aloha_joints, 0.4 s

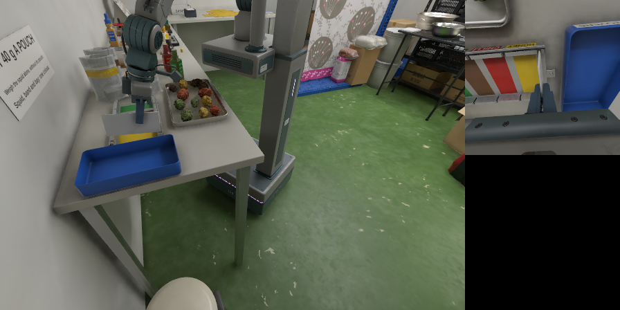R joints -98 59 6 72 -27 39 61, -28 679 905, 15 26 -95, -85 52 0, 2. Torso joints 601. Base. Camera -574 931 1236, 46 -59 -66, -78 -62 0
[-1.703, 1.021, 0.105, 1.264, -0.463, 0.676, 1.062, 0.02, 0.601, 0.000, 0.000, 0.000]

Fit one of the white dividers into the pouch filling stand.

[-1.689, 1.059, 0.125, 1.248, -0.448, 0.683, 1.045, 0.00, 0.601, 0.000, 0.000, -0.001]
